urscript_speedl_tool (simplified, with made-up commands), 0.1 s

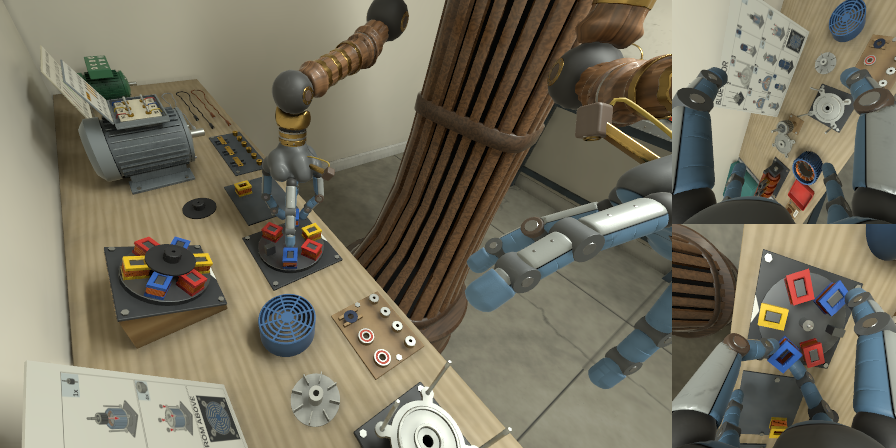R -64 521 606, 1 99 -16, -100 0 -6, 26, tips 0 -23 179, 115 0 177, 0 23 179, -115 0 177. L 207 235 134, -57 77 -28, -19 20 96, 195, tips 0 110 179, 110 0 179, 0 -110 179, -110 0 179. Base. Camera 590, 6 67 74, 100 -8 0

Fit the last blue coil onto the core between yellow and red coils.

right: speedl(in_tool([-0.004, 0.003, 0.025, 0.00, 0.00, 0.00]), a=5)
right: rq_move(240)
right: set_thumb([0.000, 0.000, 0.000])
right: set_index([0.000, 0.000, 0.000])
right: set_middle([0.000, 0.000, 0.000])
right: set_ring([0.000, 0.000, 0.000])
left: speedl(in_tool([0.000, 0.000, 0.000, 0.00, 0.00, 0.00]), a=5)
left: rq_move(0)
left: set_thumb([0.000, 0.000, 0.000])
left: set_index([0.000, 0.000, 0.000])
left: set_middle([0.000, 0.000, 0.000])
left: set_ring([0.000, 0.000, 0.000])
set_base([0.000, 0.000, 0.00])
